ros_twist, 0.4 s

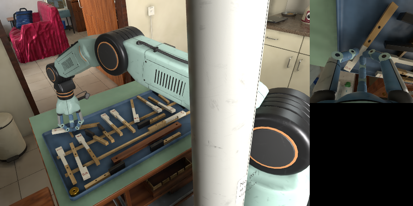R 646 239 852, 2 9 -100, -97 25 0, 8, tips 0 -15 147, 6 8 143, -7 8 144. Base. Camera -144 337 1415, 70 -46 -55, -57 -82 -5

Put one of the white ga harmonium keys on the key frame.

twist: {linear: {x: 0.004, y: -0.040, z: 0.132}, angular: {x: -0.02, y: 0.01, z: -0.14}}
gripper: {position: 0.000}
thumb: {thumb_x: 0.000, thumb_y: 0.000, thumb_z: 0.000}
index: {index_x: -0.003, index_y: 0.001, index_z: 0.001}
middle: {middle_x: 0.000, middle_y: 0.000, middle_z: 0.000}
cmd_vel: {linear: {x: 0.000, y: 0.000}, angular: {z: 0.000}}
